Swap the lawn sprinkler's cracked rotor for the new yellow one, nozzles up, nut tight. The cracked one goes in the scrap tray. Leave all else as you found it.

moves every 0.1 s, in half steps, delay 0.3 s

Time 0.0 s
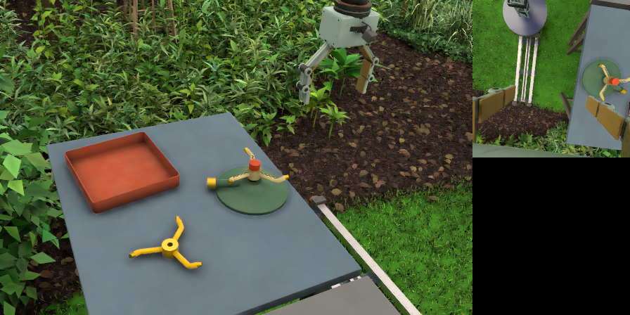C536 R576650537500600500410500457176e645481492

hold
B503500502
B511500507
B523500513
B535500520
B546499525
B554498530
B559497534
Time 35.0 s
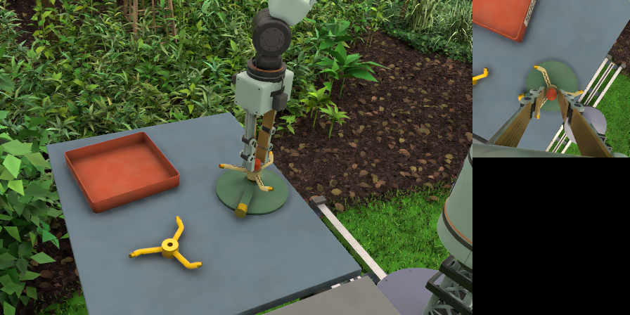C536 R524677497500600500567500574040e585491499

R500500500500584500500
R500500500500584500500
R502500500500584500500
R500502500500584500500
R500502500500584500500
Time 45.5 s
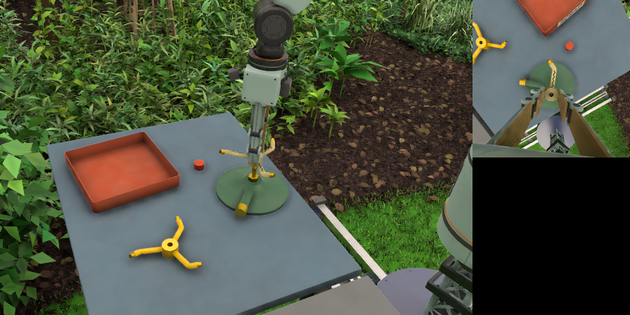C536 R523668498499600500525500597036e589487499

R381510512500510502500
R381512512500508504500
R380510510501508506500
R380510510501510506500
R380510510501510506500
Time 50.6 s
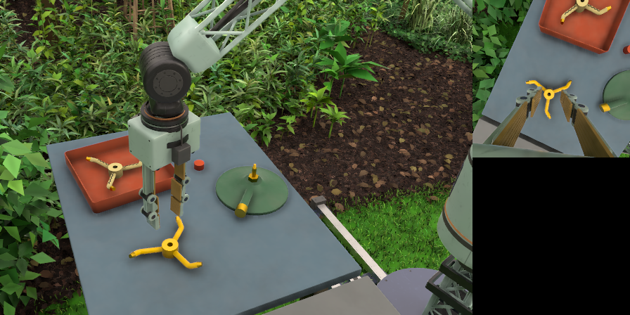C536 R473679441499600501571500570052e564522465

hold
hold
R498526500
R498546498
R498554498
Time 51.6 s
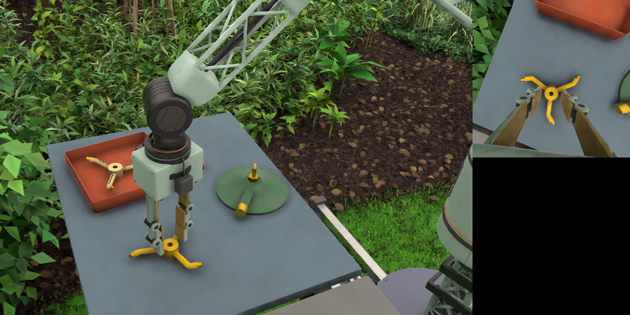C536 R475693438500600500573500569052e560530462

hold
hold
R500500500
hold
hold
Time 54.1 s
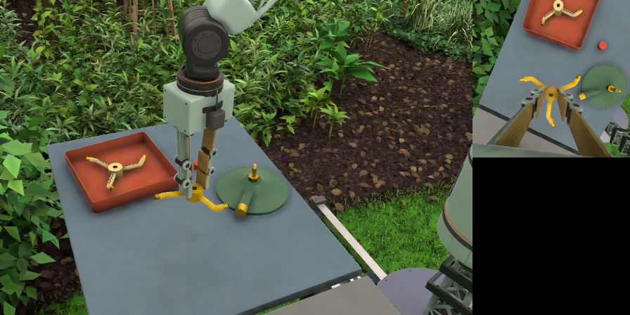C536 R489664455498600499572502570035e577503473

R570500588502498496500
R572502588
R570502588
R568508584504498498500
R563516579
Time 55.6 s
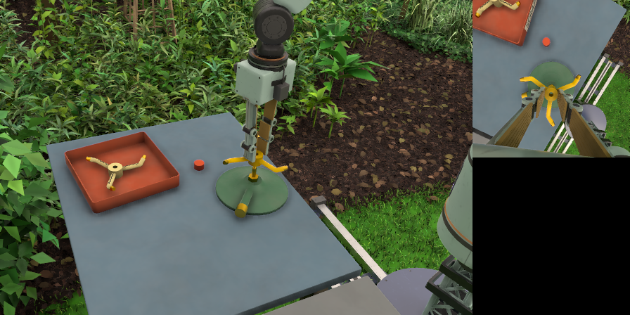C536 R524670497500600500570500571035e590487498

R500518500
R500514500
R500512500
R502512500
hold
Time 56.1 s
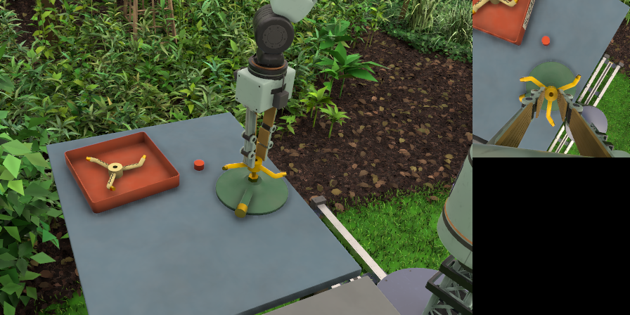C536 R524675498499600501570500571035e587490498

hold
R502506498
R502500498
R502498498
hold
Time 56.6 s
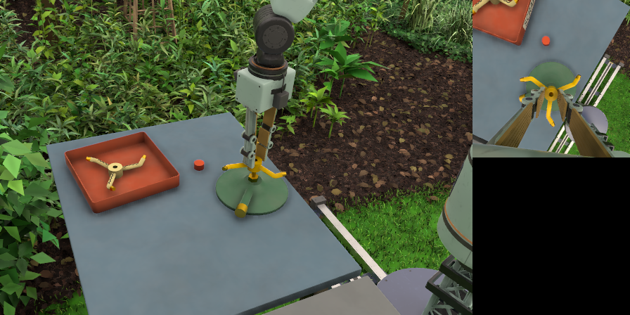C536 R524675498499600501570500571035e587490498

R500504500
R500512500
R500512500
hold
hold
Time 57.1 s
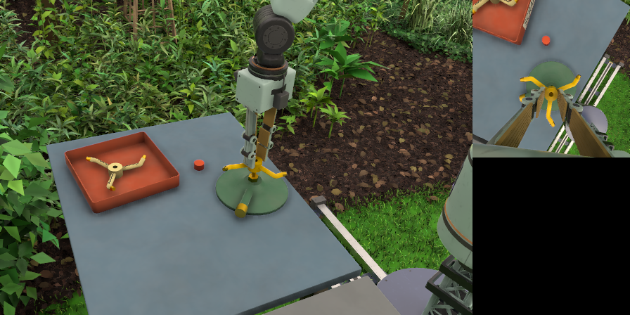C536 R524675497499600501570500571035e587490498

R500506500
R500500500
R500498500
hold
R500506502
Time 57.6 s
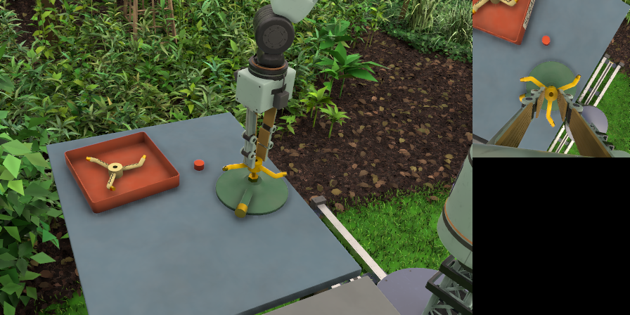C536 R524675497499600501570500571035e587490498

R500512500
R500512500
hold
hold
R500506500
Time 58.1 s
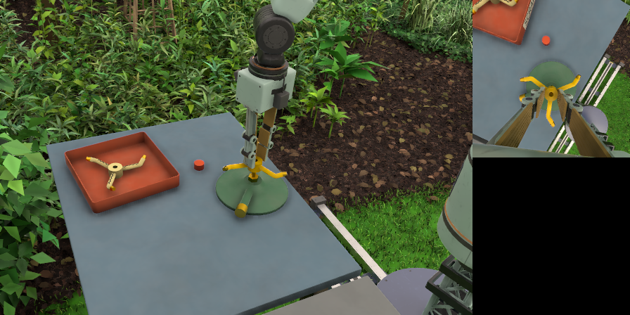C536 R524675497499600501570500571035e587490498

R500500500
R500498502
hold
R498506500
R500512500
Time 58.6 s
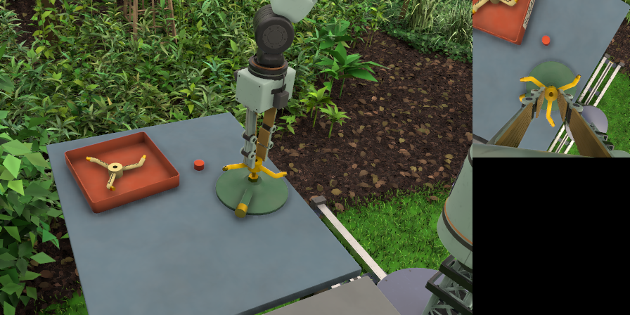C536 R524675497499600501570500571035e587490498

R500510500
hold
R500500500
hold
hold
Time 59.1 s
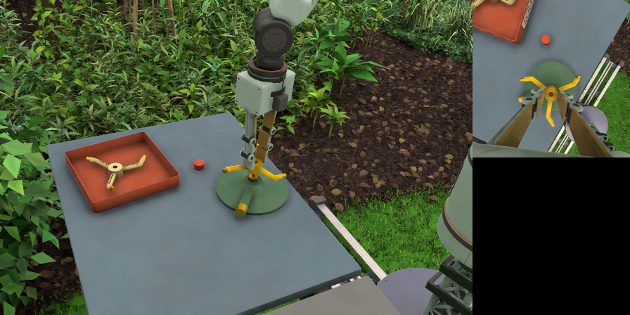C536 R524677498499600501570500571035e586491498

hold
R500512500
R500526500
R500530500
R500522500500500500514
R500512498
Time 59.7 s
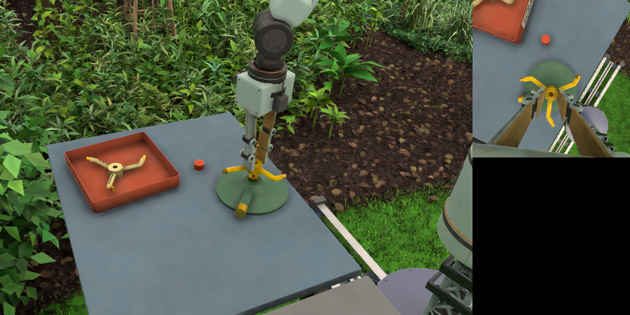C536 R524677498499600501570500571035e585491498

hold
R502504500
hold
hold
R500478500500500500497
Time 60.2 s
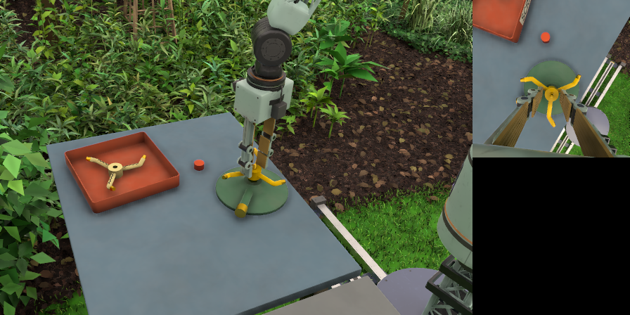C536 R524682497499600501570500571049e582494498

R494450505
R473428516
R448434531
R425462543
R412486550498500498500
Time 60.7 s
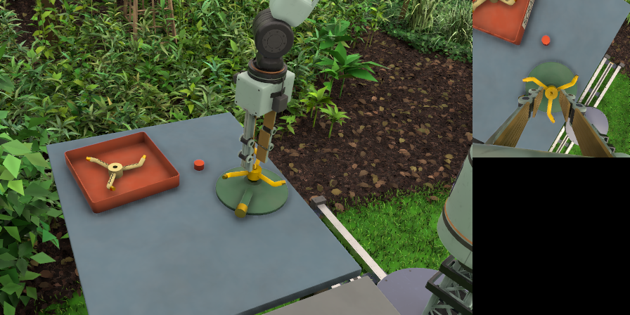C536 R523675498498600501570500572046e585491498

R404504555
R405510557500500500503
R408520554500500502503
R416538550
R439564535
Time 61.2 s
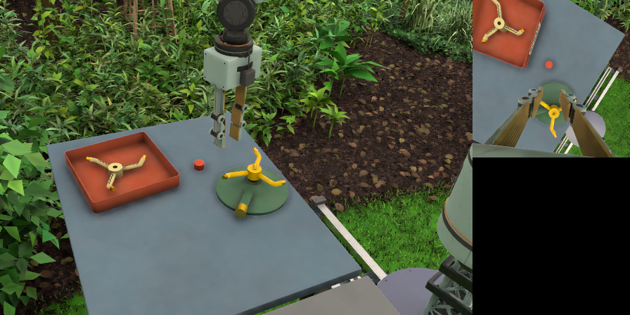C536 R502668510501600500570500572046e582494505

R464582519
R485580509
R494558505
R500530502
hold
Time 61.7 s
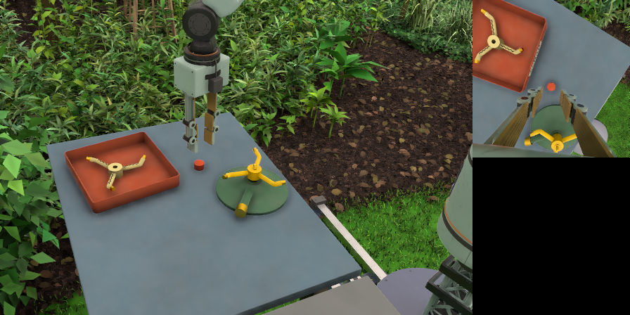C536 R486683519502600499570499572049e568511512

R500500500
hold
hold
hold
R500524500
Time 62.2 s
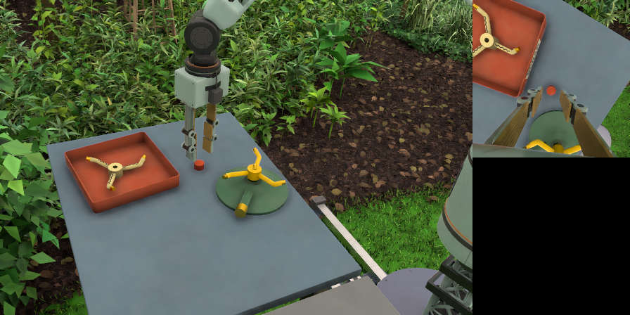C536 R486688519500600500570500572049e565515512

R500548500
R498554500
R500540500
R500518500
R500508500500500500500
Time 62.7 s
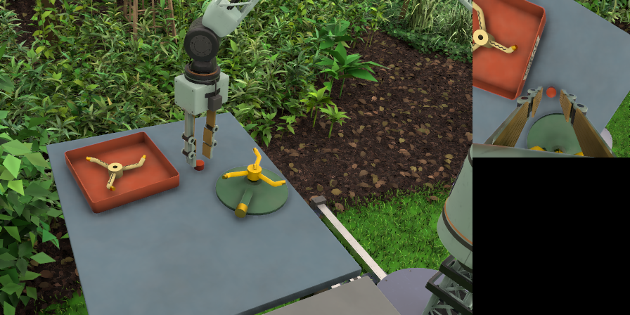C536 R486695519500600500570500572049e563518512

hold
R500500500500500500460
R500500500500500500460
R500500500500500500460
R500500500500500500463
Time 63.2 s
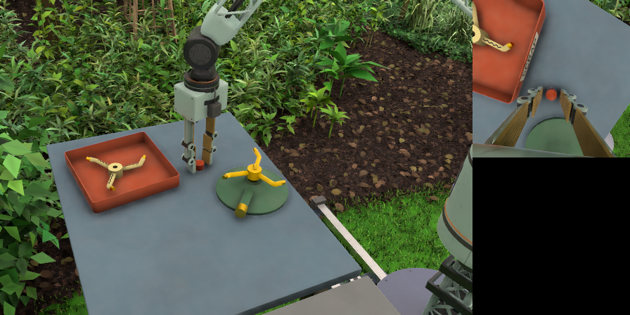C536 R486698519500600500570500572049e560522512

hold
hold
hold
hold
hold
